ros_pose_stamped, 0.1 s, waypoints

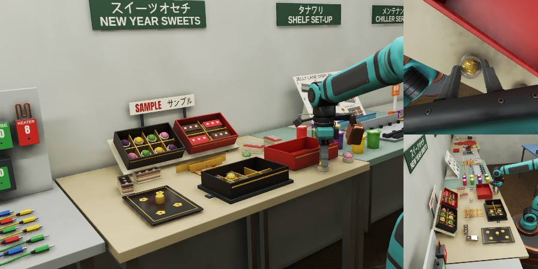R 442 -7 873, 0 0 -100, 92 -40 0, 37. Camera -618 602 1246, 96 -18 -22, -20 -98 -7
pose: {position: {x: 0.4416, y: -0.0071, z: 0.8729}, orientation: {x: -0.836, y: -0.549, z: 0.001, w: 0.001}}
gripper: {position: 0.0365}

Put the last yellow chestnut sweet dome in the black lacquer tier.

pose: {position: {x: 0.4418, y: -0.0070, z: 0.8929}, orientation: {x: -0.836, y: -0.549, z: 0.000, w: 0.000}}
gripper: {position: 0.0330}
